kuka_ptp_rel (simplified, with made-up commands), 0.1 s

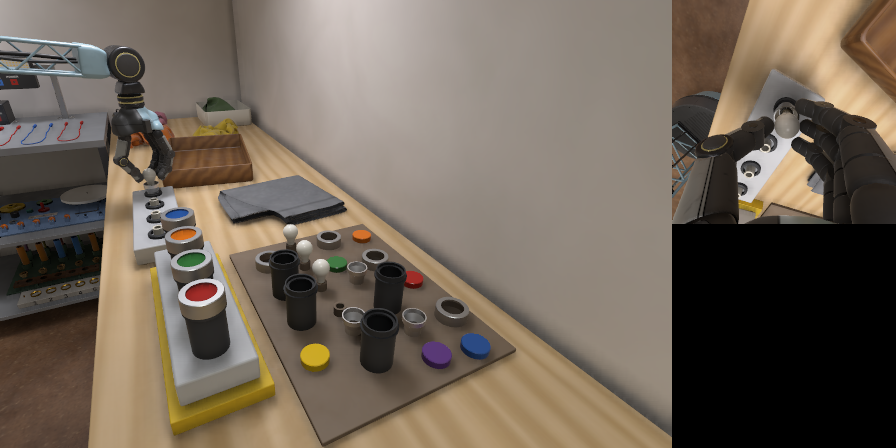R joints -47 87 -83 89 -93 -83 171, 805 69 914, 0 0 -100, 85 -53 0, 34, tips 0 -26 176, 30 23 177, 0 31 178, -30 23 177. Torso joints 585. Camera -123 -554 1279, 88 9 -46, 11 -99 2

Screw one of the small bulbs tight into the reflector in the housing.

PTP_REL {A1 0.11, A2 -0.09, A3 0.16, A4 -0.18, A5 -0.18, A6 0.08, A7 -3.77}
GRIP(44.6)
SET_thumb({thumb_x 0.0, thumb_y -2.1, thumb_z 0.0})
SET_index({index_x 0.0, index_y 1.8, index_z 0.5})
SET_ring({ring_x 0.0, ring_y 1.8, ring_z 0.5})
